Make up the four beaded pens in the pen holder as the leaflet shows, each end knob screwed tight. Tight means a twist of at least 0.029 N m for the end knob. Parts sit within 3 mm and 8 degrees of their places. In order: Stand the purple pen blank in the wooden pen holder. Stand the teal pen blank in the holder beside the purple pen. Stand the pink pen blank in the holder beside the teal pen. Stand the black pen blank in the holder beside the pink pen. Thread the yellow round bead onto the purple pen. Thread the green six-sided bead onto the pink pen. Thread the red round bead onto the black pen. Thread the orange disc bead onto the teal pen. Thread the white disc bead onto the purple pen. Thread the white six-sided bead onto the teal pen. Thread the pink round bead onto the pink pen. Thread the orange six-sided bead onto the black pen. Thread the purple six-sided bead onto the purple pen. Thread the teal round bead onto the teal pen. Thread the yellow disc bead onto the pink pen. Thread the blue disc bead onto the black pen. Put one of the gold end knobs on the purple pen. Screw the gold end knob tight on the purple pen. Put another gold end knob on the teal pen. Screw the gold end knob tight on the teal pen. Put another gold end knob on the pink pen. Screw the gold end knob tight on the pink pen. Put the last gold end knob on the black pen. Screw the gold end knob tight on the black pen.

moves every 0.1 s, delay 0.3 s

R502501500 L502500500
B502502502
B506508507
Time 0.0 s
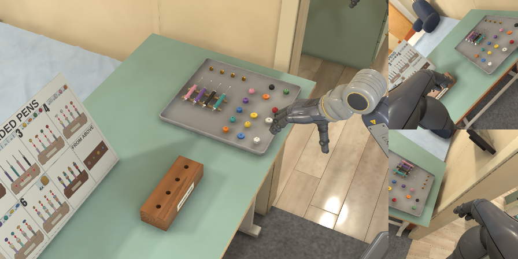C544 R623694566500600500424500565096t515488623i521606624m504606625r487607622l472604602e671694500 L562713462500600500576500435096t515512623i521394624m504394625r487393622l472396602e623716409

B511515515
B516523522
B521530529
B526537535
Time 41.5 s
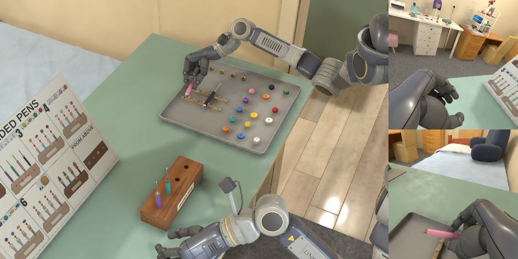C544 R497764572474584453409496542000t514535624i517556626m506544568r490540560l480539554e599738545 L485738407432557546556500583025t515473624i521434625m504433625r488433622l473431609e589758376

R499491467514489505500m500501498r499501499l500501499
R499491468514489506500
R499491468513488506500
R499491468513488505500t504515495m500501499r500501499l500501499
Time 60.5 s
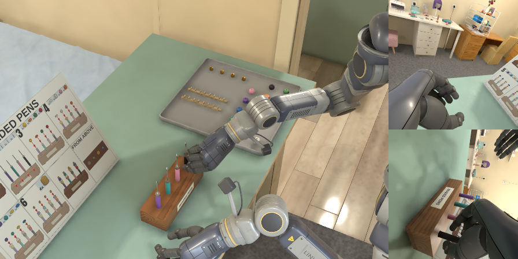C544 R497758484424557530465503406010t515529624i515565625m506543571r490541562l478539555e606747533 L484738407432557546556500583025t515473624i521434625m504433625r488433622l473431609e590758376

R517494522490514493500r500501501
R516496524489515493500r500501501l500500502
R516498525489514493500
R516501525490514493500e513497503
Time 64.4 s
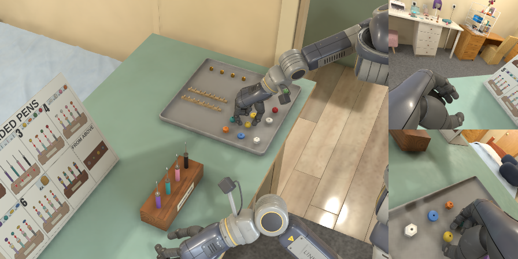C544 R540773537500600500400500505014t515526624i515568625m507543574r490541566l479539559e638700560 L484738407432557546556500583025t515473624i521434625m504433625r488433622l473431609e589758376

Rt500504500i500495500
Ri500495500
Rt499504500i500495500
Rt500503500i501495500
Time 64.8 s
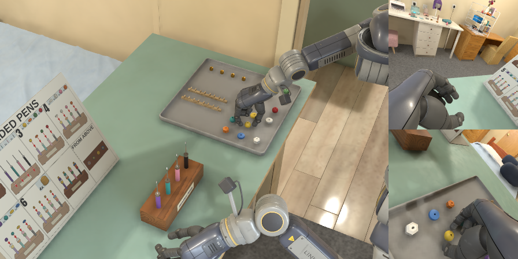C544 R540773537500600500400500504012t515527624i515566625m507543574r490541566l479539559e637700560 L485738407432557546556500583025t515473624i521434625m504433625r488433622l473431609e589758376

Rt500503500i501495500
Rt500501500i500497499
Rt500504499i500495498m500500498r500500498l500500498
R501499499m500500497r500500497
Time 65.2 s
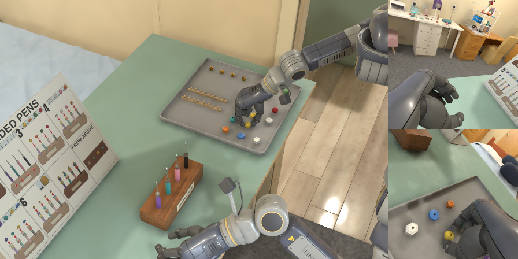C544 R540773537500600500400500504007t515531624i515561626m507543574r490541566l479539559e637700560 L485738407432557546556500583025t515473624i521434625m504433625r488433622l473431609e589758376

R501491499t501507499i501495499l501500497e496483505
R499481498t501507498m500500497r500500497e492472508
R493474490m500500497r500500497l500501498e487475509
R487470480500499500500
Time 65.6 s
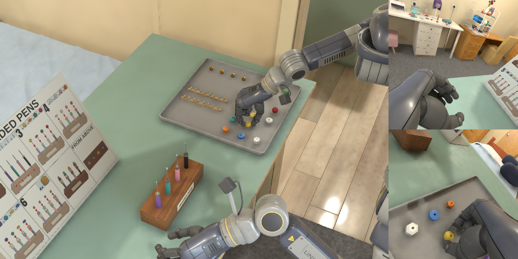C544 R540772537500600500400500504006t515530624i516559625m507544572r490541564l479539558e637700560 L484738407432557546556500583025t515473624i521434625m504433625r488433622l473431609e589758376

R482469472500498500500t501505499i501494498m500500497r499501498l500501498
R478469468500498500500
R476469466500498500500
R476469465500498500500e451496506
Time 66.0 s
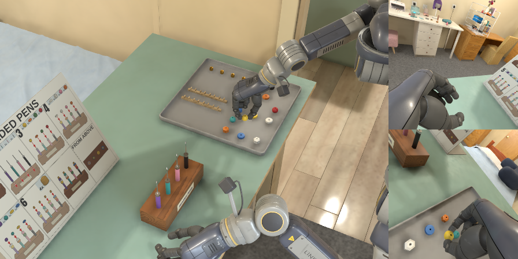C544 R536760531500600500400500503005t515532624i516560626m507544569r491541561l479540555e632691564 L485738407432557546556500583025t515473624i521434625m504433625r488433622l473431609e590758376

R476469465500498500500
R476469466500497500500
R475471465500497500500
R475474463500498500500
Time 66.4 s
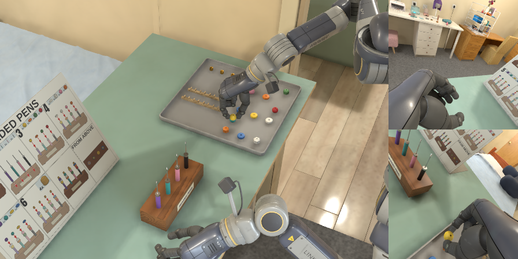C544 R526748519500600500400500500006t515531624i516559625m507544567r490541560l479540554e614689568 L484738407432557546556500583025t515473624i521434625m504433625r488433622l473431609e590758376

R473479461500498500500e444485486
R472485460500497501500e446487481
R471492458500497501500e447491476 Le495500496
R470497458e449496472
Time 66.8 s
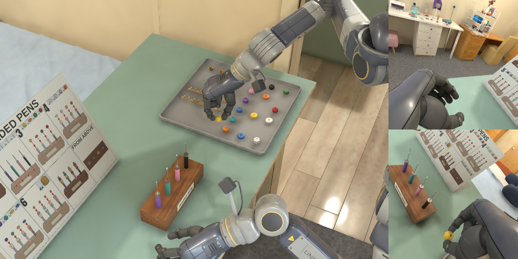C544 R513734501501600500400501496006t515531624i516559625m507544567r490541560l479540554e591684566 L484738407432557546556500583025t515473624i521434625m504433625r488433622l473431609e590758376

R470500457500498500500e452498468
R470501457500497501500e457499466
R471502458500497501500e462500465
R471501459500498501500e466501464
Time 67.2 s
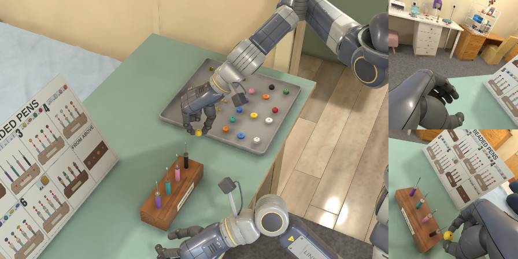C544 R500731483501600500400501493006t515531624i516559625m507544567r490541560l479540554e567680556 L484738407432557546556500583025t515473624i521434625m504433625r488433622l473431609e590758376

R471501459500498501500e468501460
R472502461500498501500e473500461
R478501469500498501500
R486500479
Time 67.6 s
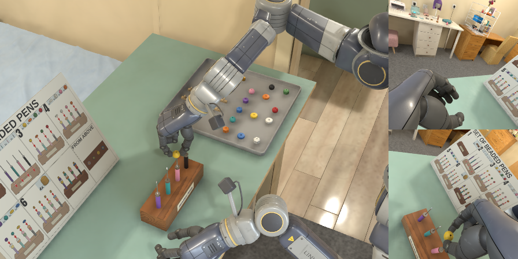C544 R488731467501600500401501489006t515531624i516559625m507544567r490541560l479540554e550680541 L484738407432557546556500583025t515473624i521434625m504433625r488433622l473431609e590758376

R494500491
R499501499
R501501501
hold
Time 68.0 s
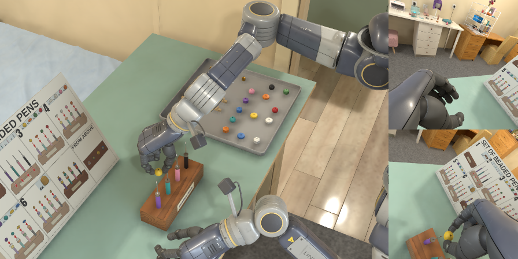C544 R477732453501600501401501487006t515531624i516559625m507544567r490541560l479540554e541680527 L484738407432557546556500583025t515473624i521434625m504433625r488433622l473431609e590758376

hold
hold
R501500501i500496499
R501500502
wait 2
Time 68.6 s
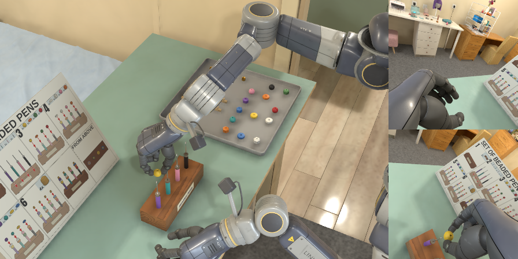C544 R477732453500600500401500487006t515531624i516559625m507544567r490541560l479540554e541681527 L484738407432557546556500583025t515473624i521434625m504433625r488433622l473431609e590758376

hold
R500508499500500498500
R499515499501500496500
R499515499
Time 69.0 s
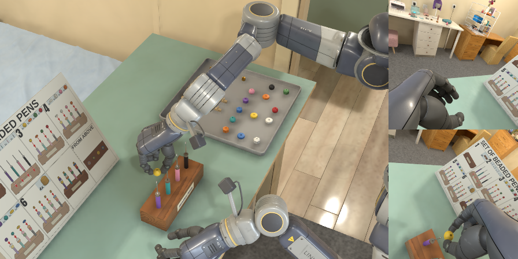C544 R477732453500600500401500487006t515531624i516560626m507544567r490541560l479540554e541681527 L484738407432557546556500583025t515473624i521434625m504433625r488433622l473431609e590758376

R500513499500500498500
R500513500
R501514500
R502517500e499505498
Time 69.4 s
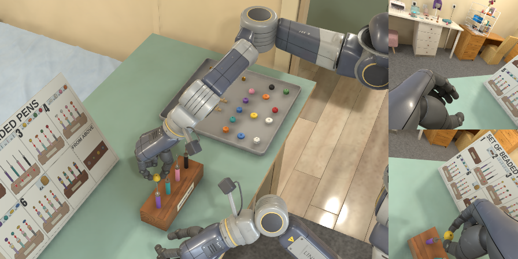C544 R476737453504600501401504487006t515531624i516560626m507544567r490541560l479540554e540683525 L484738407432557546556500583025t515473624i521434625m504433625r488433622l473431609e590758376

R501520500e500507499
R501520500e500509499
R501517500e500508499
R501511501e499504498
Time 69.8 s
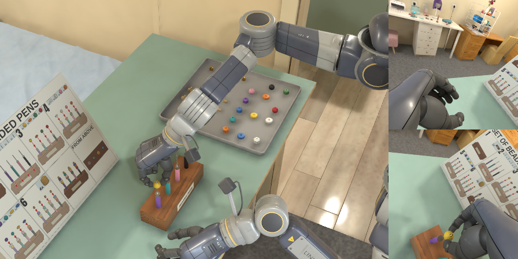C544 R476743453505600501401505487006t515531624i516560626m507544567r490541560l479540554e540686525 L484738407432557546556500583025t515473624i521434625m504433625r488433622l473431609e590758376

hold
hold
hold
Rt501505499i501496499
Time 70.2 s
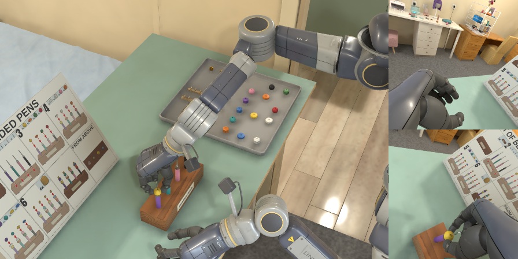C544 R476749453505600501401505487006t515531624i516560626m507544567r490541560l479540554e540689524 L484738407432557546556500583025t515473624i521434625m504433625r488433622l473431609e589758376

Rt500502500i500499500
Rt500499500i500501500
Rt500498500i500502500
Rt500496500i499503500
R501501500t500495500i499505500
Rt500496500i499506500m500500502r500500502l500500502
Rt500499500m500501503l500500503
Rm500501504
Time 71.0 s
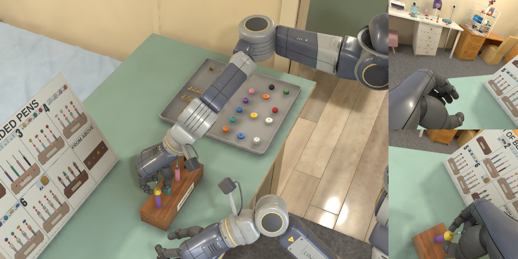C544 R476749453505600501401505487010t515528625i515562626m507544567r490541560l479540554e540689524 L484738407432557546556500583025t515473624i521434625m504433625r488433622l473431609e589758375

Rr500500502
Rm499500502r500500502l500500502
Rm499500502r500500502e502517500
Rr500500502e504532499
